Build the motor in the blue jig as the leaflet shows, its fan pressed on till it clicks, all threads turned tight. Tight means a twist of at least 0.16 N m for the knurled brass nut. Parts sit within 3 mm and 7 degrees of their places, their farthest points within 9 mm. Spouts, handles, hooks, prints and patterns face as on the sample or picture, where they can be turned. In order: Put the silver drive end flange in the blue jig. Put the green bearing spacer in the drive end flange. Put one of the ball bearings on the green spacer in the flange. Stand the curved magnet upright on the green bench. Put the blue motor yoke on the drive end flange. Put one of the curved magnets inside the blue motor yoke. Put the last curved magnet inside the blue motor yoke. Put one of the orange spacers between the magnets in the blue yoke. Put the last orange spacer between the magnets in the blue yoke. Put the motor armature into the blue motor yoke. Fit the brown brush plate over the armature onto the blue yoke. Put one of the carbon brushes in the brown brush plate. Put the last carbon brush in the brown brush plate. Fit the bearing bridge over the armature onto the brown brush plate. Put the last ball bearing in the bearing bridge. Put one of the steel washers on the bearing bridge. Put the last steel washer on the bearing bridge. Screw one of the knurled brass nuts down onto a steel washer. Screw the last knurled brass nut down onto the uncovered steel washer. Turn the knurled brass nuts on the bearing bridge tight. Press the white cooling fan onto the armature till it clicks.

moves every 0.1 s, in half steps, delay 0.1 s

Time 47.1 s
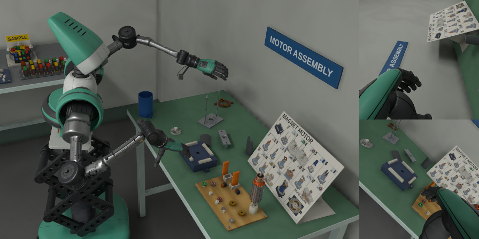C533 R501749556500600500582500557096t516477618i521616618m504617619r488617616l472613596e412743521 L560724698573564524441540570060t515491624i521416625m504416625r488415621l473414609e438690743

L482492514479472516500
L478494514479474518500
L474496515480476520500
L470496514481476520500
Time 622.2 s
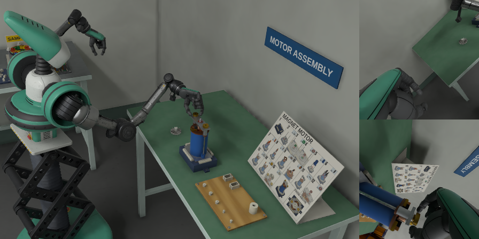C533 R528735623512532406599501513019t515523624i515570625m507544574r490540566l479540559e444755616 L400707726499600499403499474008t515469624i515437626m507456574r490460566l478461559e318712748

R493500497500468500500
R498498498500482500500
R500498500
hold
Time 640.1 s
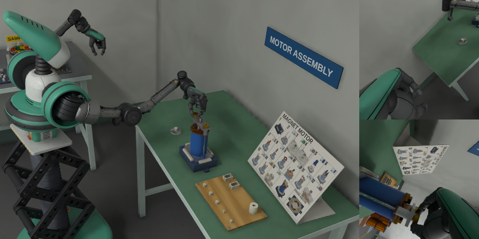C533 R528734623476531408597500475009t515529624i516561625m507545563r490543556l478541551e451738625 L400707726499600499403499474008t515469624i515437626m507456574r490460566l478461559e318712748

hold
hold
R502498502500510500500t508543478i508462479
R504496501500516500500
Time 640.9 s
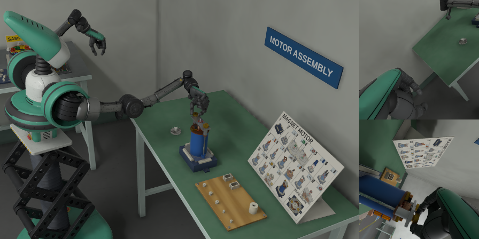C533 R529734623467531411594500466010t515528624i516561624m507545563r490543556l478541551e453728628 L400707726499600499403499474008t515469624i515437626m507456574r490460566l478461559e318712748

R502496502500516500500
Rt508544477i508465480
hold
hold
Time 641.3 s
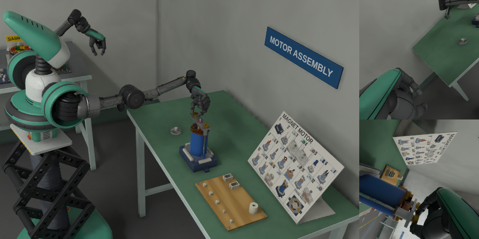C533 R529735623462531413592500460010t515527625i516560624m507545562r490543556l478541551e454717630 L400707726499600499403499474008t515469624i515437626m507456574r490460566l478461559e318712748

hold
R498496500500504500500
Re501454504
Ri507466481
hold
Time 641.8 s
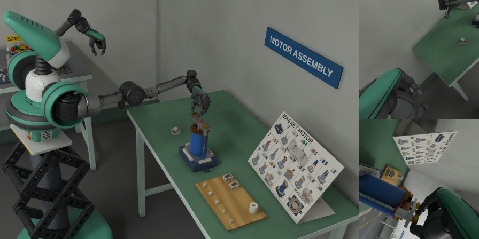C533 R529735623461531413591501459010t515527625i516560624m507545562r490543556l478541551e454712631 L400707726499600499403499474008t515469624i515437626m507456574r490460566l478461559e318712748

Rt508545476
Rt506543477i507464480
Rt504533486i505471486
Rt501512497i501489497
Rt500499500i500500499
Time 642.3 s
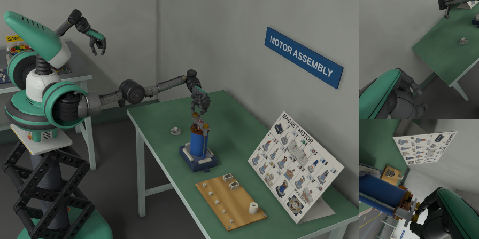C533 R529734624461531413591501459008t517530624i516561625m507545562r490543556l478541551e454711631 L400707726499600499403499474008t515469624i515437626m507456574r490460566l478461559e318713748

Rt500499500i500501500
Rt500499500i500501500
Rt500499500i500501500
Rt499495500i500505500m500499502r500499502l500499501
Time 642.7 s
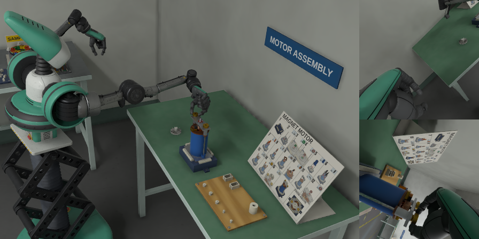C533 R529734623461531413591501459013t518526624i516564625m507545562r490543556l478541551e454711631 L400707726499600499403499474008t515469624i515437626m507456574r490460566l478461559e318713748

Rt498494500i499509500m500499506r500497503l501498503
Ri499507500m500498507r500498506l501498505
Rt499499500i500502500m500499507r500499504
Rt499501500i500499500m499500505r500500503
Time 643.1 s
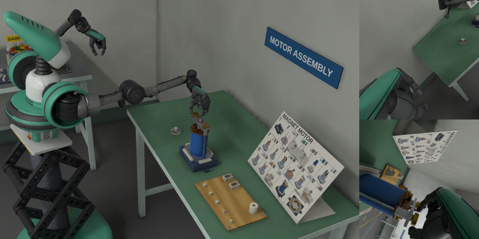C533 R529734623460531413591500459021t516521624i515572625m507543568r490540559l479539554e454711631 L400707726499600499403499474008t515469624i515437626m507456574r490460566l478461559e318713748

Ri500499500m499501504r500500502l500500502
R500500502500498500500r500500502
R503498507500492500500t500501500r500500502l500500502e496552499
R498496502500486500500r500500502e490608492
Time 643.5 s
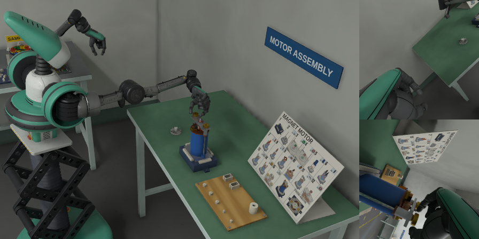C533 R529734623461531413591500459020t515522624i515571625m506543573r490540563l478539557e454711631 L400707726499600499403499474008t515469624i515437626m507456574r490460566l478461559e318713748

R493496495500486500500r500500502l501500502
R491494494500486500500r500500502
R493494497500488500500
R496496499500492500500
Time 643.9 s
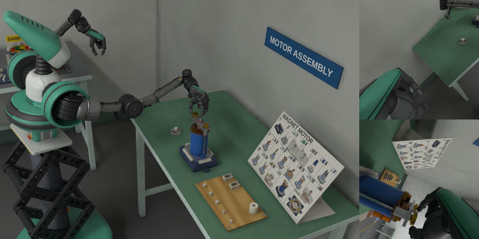C533 R529733623470531410595500469020t515522624i515571625m506544574r490540565l479539559e452731629 L400707726499600499403499474008t515469624i515437626m507456574r490460566l478461559e318712748

hold
hold
hold
R500488498516496497500t500502500i500498500
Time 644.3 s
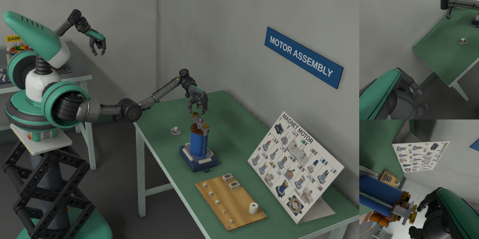C533 R528733623473531409596500472020t515522624i515571625m506544574r490540566l479539560e451734628 L400707726499600499403499474008t515469624i515437626m507456574r490460566l478461559e318712748

R497478496535492491500t500507499i500494499m500500499r500500499l500500499
R495472495549490488500t499500500i500499500m500500501r499500500l499500500
R495472493555488489500t500498500l500500501
R498474488563486490500r500500501l500500501
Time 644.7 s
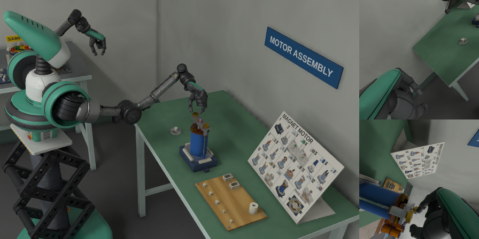C533 R528730623480552417597500477014t515526624i515568625m506543573r490540566l479539559e450737627 L400707726499600499403499474008t515469624i515437626m507456574r490460566l478461559e318712748

R500478482569486491500
R505484473574486492500
R509490464576484493500e496500509
R512494455580484494500
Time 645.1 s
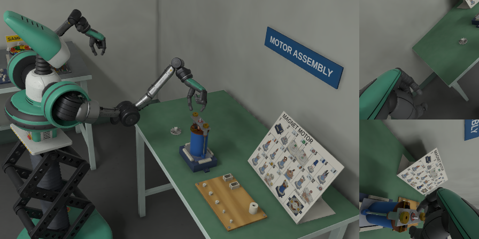C533 R529727621493587452599501488019t515523624i515570625m506543574r490540566l478539560e449739627 L400707726499600499403499474008t515469624i515437626m507456574r490460566l478461559e318712748

R515496450583482498500
R518496448582482500500
R520502445582484504500
R522504445581484507500
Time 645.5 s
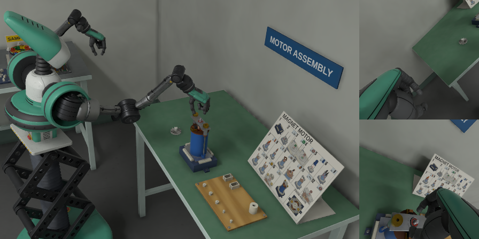C533 R532727613498599510600502502019t515523624i515570625m506543574r490540566l478539560e451735627 L400707726499600499403499474008t515469624i515437626m507456574r490460566l478461559e318713748

R522506445579484509500
R523510449576484512500
R522514455570486513500
R519518462564488514500
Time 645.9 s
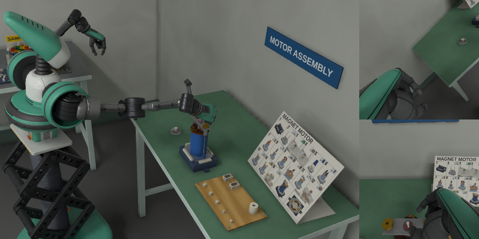C533 R536727604488576564599502515019t515523624i515570625m506543574r490540566l478539560e460724617 L400707726499600499403499474008t515469624i515437626m507456574r490460566l478461559e318713748

R514522469560488513500
R510524478551490512500
R507522484541492512500
R505512493524496508500
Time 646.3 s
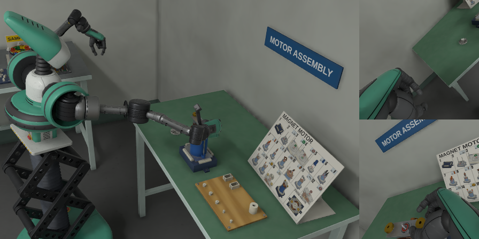C533 R539730598476539589597502525019t515523624i515570625m506543574r490540566l478539560e465721603 L400707726499600499403499474008t515469624i515437626m507456574r490460566l478461559e318713748

hold
hold
hold
R498508500
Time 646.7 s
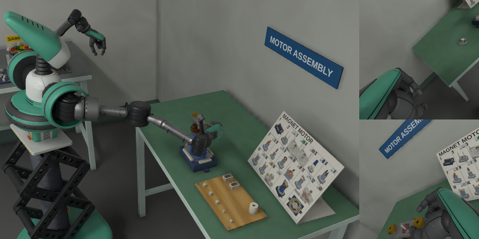C533 R539731597473528592596502527019t515523624i515570625m506543574r490540566l478539560e465721600 L400707726499600499403499474008t515469624i515437626m507456574r490460566l478461559e318713748

R496514503500498500500
R497516505
R497516505502498498500
hold
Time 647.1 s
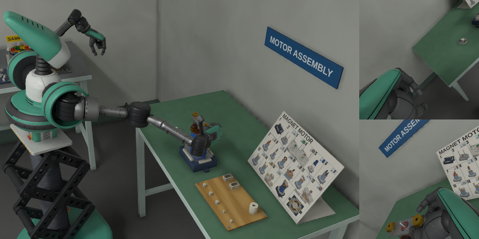C533 R539733598473529592596502528019t515523624i515570625m506543574r490540566l478539560e465722600 L400707726499600499403499474008t515469624i515437626m507456574r490460566l478461559e318713748

hold
hold
Rt500505500i500496500
hold
Rt500505500i500495500
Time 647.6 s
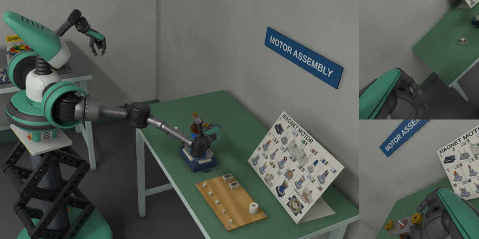C533 R538735598472528592596500529017t515524624i516569625m506543574r490540566l478539560e465723600 L400707726499600499403499474008t515469624i515437626m507456574r490460566l478461559e318713748

Rt500504500i500495500
Rt500501500i500495500
Rt500507498i500493498m500500499r500500499l501500499
R500500500t502524492i503477491m500500497r500500497l501500497
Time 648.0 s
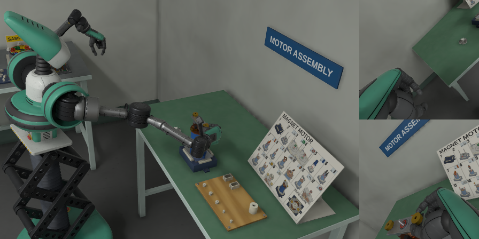C533 R538735598472528592596500529011t515528625i515565626m506543574r490540566l478539560e465723600 L400707726499600499403499474008t515469624i515437626m507456574r490460566l478461559e318713748

Rt504538482i507464481
Rt505541479i508461478m500500497r500500497l501500497
Rt505541479i508461478m500500497r500500497l501500497
Rm500500497r500500497
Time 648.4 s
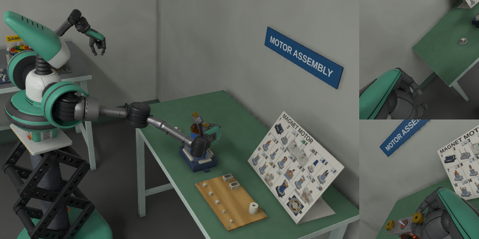C533 R538735599472528592596501529007t515531623i516563625m506544571r490540563l479539556e465723600 L400707726499600499403499474008t515469624i515437626m507456574r490460566l478461559e318713748

Rm500500497r500500497l500500498
Rm500500497r500500497l500500498
hold
Rm500500497r500501498l500501498
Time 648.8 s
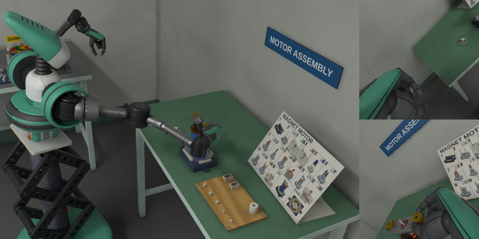C533 R538735599472528592596501529007t515531624i516563625m506544567r490540559l479539553e465723600 L400707726499600499403499474008t515469624i515437626m507456574r490460566l478461559e318713748

hold
Rm500500497r500501498
hold
Rm500501498r499501499l500501499
hold
R503498495500502500500
R503498493500506500500r500502499l500501500
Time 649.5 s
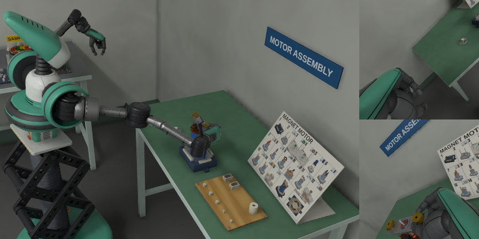C533 R538735599472528592596501529008t515531624i516563625m506545562r490541556l478541551e465723600 L400707726499600499403499474008t515469624i515437626m507456574r490460566l478461559e318713748

R502498489500512500500
hold
hold
hold
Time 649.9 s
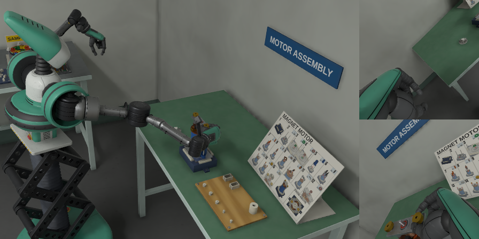C533 R538735599476529593597501524008t515531623i516563625m506545562r490543556l478542551e464723603 L400707726499600499403499474008t515469624i515437626m507456574r490460566l478461559e318713748

R502500491500508500500
R500500492500512500500e496494519
R500498492500510500500
hold
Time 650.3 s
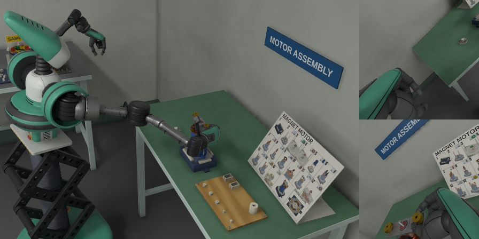C533 R538735598480529594598501521008t515531623i516564625m506545562r490543556l478542551e464723605 L400707726499600499403499474008t515469624i515437626m507456574r490460566l478461559e318712748

hold
hold
R500500492502508500500
R500500492502514500500
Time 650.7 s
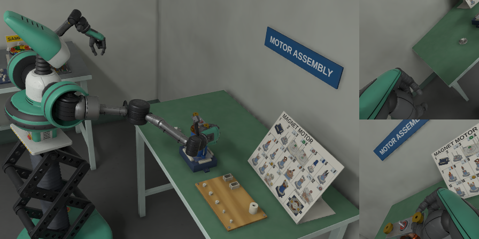C533 R538735598481528594598501519008t514532623i516564625m506545562r490543556l478542551e464723606 L400707726499600499403499474008t515469624i515437626m507456574r490460566l478461559e318712748

Rt506539480i508459477
R501498496
hold
hold
R499498496500512500500
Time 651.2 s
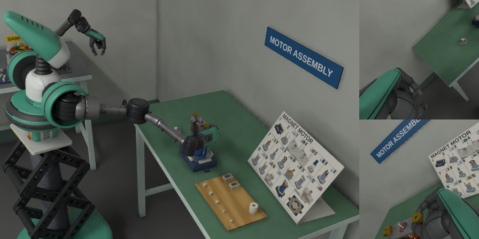C533 R538735598486528595599501514008t515531623i515564625m506545562r490543556l478542551e463723608 L400707726499600499403499474008t515469624i515437626m507456574r490460566l478461559e318712748

R497498496500520500500
R497498496500514500500
R499500496500506498500
hold
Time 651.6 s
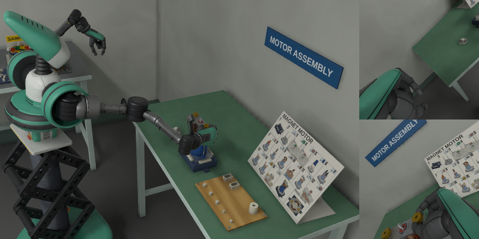C533 R538734598494528596600501506007t514532623i515564625m506545562r490543556l478542551e462723613 L400707726499600499403499474008t515469624i515437626m507456574r490460566l478461559e318712748

R501500496500502500500
hold
R500500498500510500500
R497500496500518500500
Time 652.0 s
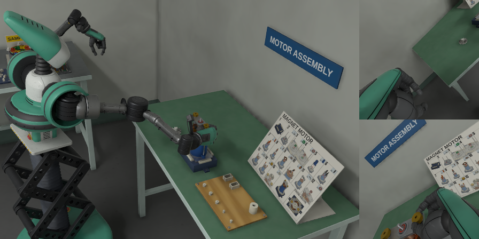C533 R538735598496528596600501504008t514532623i515564625m506545562r490543556l478542551e461723613 L400707726499600499403499474008t515469624i515437626m507456574r490460566l478461559e318712748

R497500496500516500500
R500500498t508538481
hold
hold
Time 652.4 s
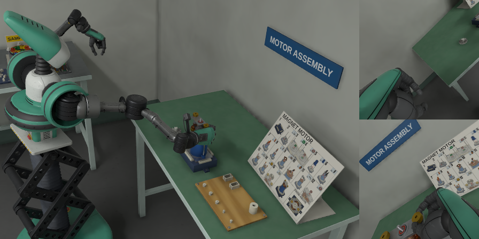C533 R538735598503529596600501496007t514532623i515565625m506545562r490543556l478542551e460723617 L400707726499600499403499474008t515469624i515437626m507456574r490460566l478461559e318712748

R500500498500512500500
R496498499500520500500
R498498498500516500500
hold
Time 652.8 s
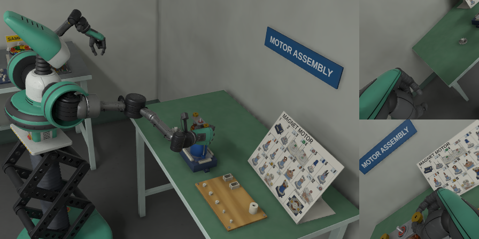C533 R538735598510529595599501489007t514533623i515566626m506545562r490543556l478542551e458724621 L400707726499600499403499474008t515469624i515437626m507456574r490460566l478461559e318712748

hold
R500500500502508498500
R498500500502512498500
R500500500500510500500
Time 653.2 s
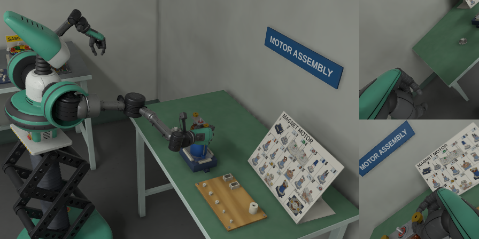C533 R538735598514528595599500485007t514533623i515566626m506545562r490543556l478542551e457724622 L400707726499600499403499474008t515469624i515437626m507456574r490460566l478461559e318712748

hold
Rt509536482i509457475
R502500500
R500500500500504500500
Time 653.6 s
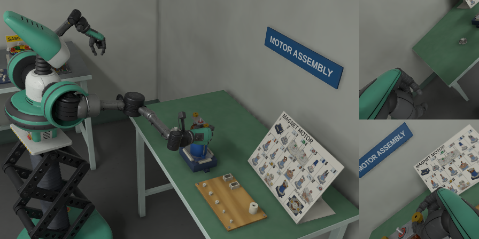C533 R538735598516528595599501483007t514533623i515565626m506545562r490543556l478542551e457724624 L400707726499600499403499474008t515469624i515437626m507456574r490460566l478461559e318712748

R500498500500508500500
R500498502500512500500
R500500500500510500500
R500500500
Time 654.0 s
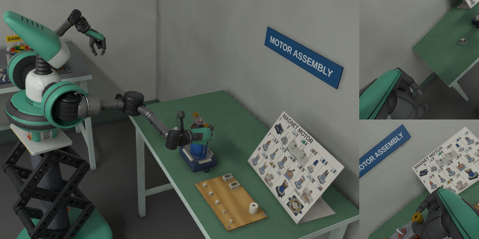C533 R538735598520528594598501479007t514533623i515566626m506545562r490543556l478542551e456724626 L400707726499600499403499474008t515469624i515437626m507456574r490460566l478461559e318712748

hold
hold
R500498500500510498500
R498498500500514498500
R498500500500512500500
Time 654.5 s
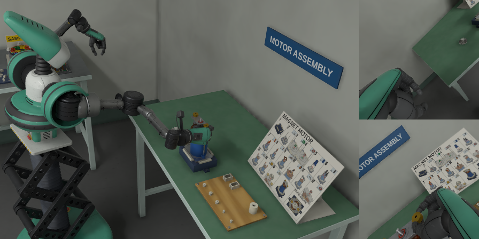C533 R538735598522528593597501477007t514533623i515566626m506545562r490543556l478542551e455724627 L400707726499600499403499474008t515469624i515437626m507456574r490460566l478461559e318712748

hold
R501498506
Ri509460477
Rt506529488i507468485
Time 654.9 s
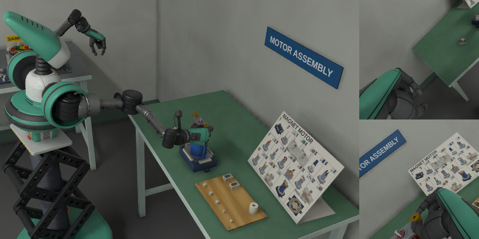C533 R538735597527529592596500471007t515532623i515564625m506545562r490543556l478542551e454724629 L400707726499600499403499474008t515469624i515437626m507456574r490460566l478461559e318712748

Rt502510497i502488497
Rt500499500i500501500
Ri500501500
Rt501499500i500502500
Rt501499500
Rt501494500i500505500m500500502r500499501l500499501
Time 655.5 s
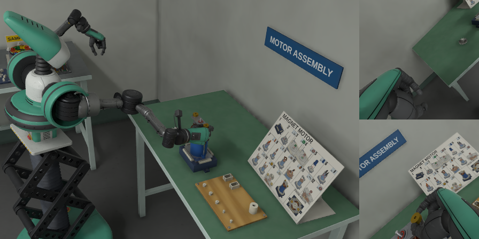C533 R538735598527528592596500471011t514529624i515567625m506545562r490543556l478542551e453724629 L400707726499600499403499474008t515469624i515437626m507456574r490460566l478461559e318712748

Rt500493500i500506500m500499506r500499502l500500503
Rm500498507r500498506l500499504
Rt500498501i500501500m500499507r500499504l501497504
Ri500498500m500500506l501498504
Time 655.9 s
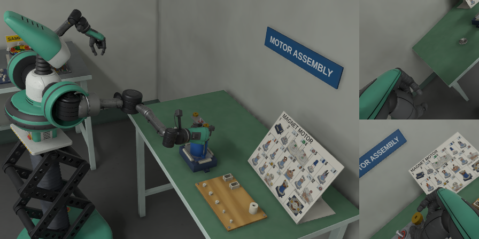C533 R538735598527529592596501471020t515523624i515573625m506543568r490541559l478541554e453723629 L400707726499600499403499474008t515469624i515437626m507456574r490460566l478461559e318712748

Ri500498500m500500502r500498503l501499504
Rm500500502r500498503
Rr500499503
Rm500501502
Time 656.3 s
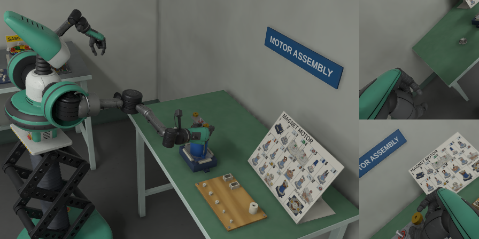C533 R538735598527528592596501471020t515522625i515571625m506543573r490539564l479539559e453723629 L400707726499600499403499474008t515469624i515437626m507456574r490460566l478461559e318712748

R500498500r500501501
R500488500r500501501
R498476500r500501501
R498470500
R500472500r500500501e504482501
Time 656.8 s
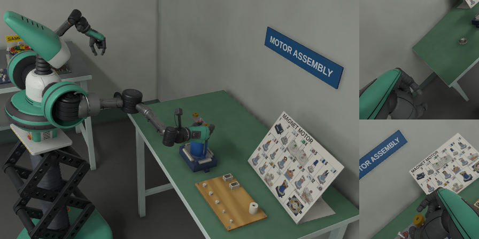C533 R538732598527529592596501471020t515522625i515571625m506544574r490540565l479539559e453723630 L400707726499600499403499474008t515469624i515437626m507456574r490460566l478461559e318712748

R500482500
hold
R500498500
hold
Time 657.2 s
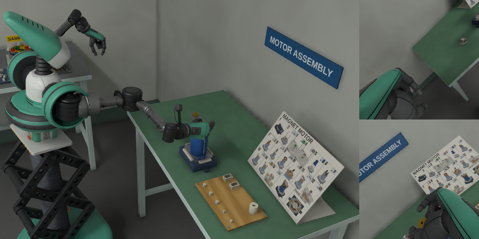C533 R538728598527529592596501471020t515522625i515571625m506544574r490540566l479539559e454720630 L400707726499600499403499474008t515469624i515437626m507456574r490460566l478461559e318713748

hold
Rt500496500i500505501m500500504
Rt500486502i501514502m499504522
Rt500475501i503525501m498526543
Rt500472498i507527498m498553543
Rt500480496i506519496m501551525
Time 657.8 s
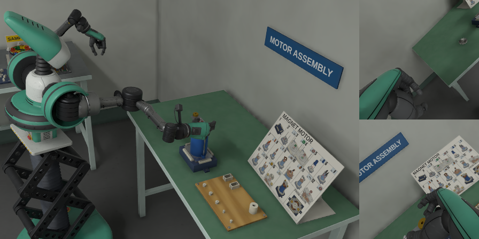C533 R538728598527529592596501471045t515508627i516587628m505549600r490540566l479539559e454720630 L400707726499600499403499474008t515469624i515437626m507456574r490460566l478461559e318713748

Ri505509497m502536506
Ri503503499m502516500
hold
hold
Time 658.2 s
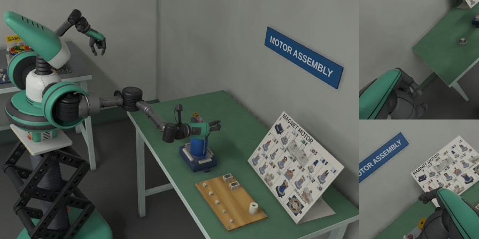C533 R538728598527529592596501471096t515488623i523603625m506604625r490540566l479539559e454720630 L400707726499600499403499474008t515469624i515437626m507456574r490460566l478461559e318713748

Rm500501500
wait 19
R500486500498502502500t500508502i500498501m500498500
R498470502493504505500t500514502i500492501m500492500
R491452518486508511500t500517501i500489500m500488500e484504521
